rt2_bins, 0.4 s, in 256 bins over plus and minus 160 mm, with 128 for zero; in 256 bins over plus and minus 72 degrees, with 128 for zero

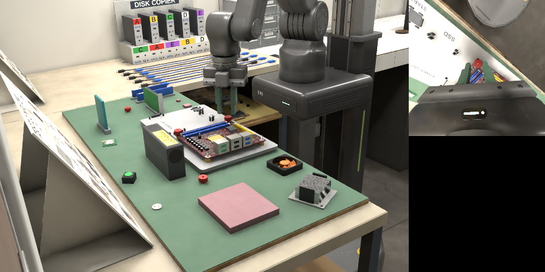R 392 72 75, 0 0 -100, -68 73 0, 28. Base. Camera 966 997 483, -43 -80 -41, -87 50 -6

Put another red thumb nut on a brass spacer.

0 154 80 146 128 128 160 173 128 128 128
